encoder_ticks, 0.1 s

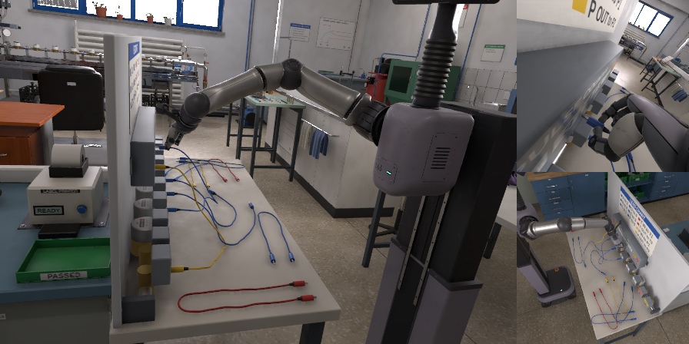R joints 120 33 31 68 85 65 -44, 643 -361 1035, 41 -3 -91, -7 -100 0, 3, tips 15 26 91, 16 45 92, 6 39 52, -8 37 46. Torso joints 818. Base. Camera 685 727 1352, -29 -90 -32, -96 27 10
3416,2419,2397,2827,3010,2789,1548,3,15,26,91,16,45,92,6,39,52,-8,37,46,818,0,0,2048

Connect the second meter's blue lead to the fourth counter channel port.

3406,2412,2402,2810,3015,2787,1542,0,15,35,86,19,33,83,6,39,52,-8,37,47,818,0,0,2048
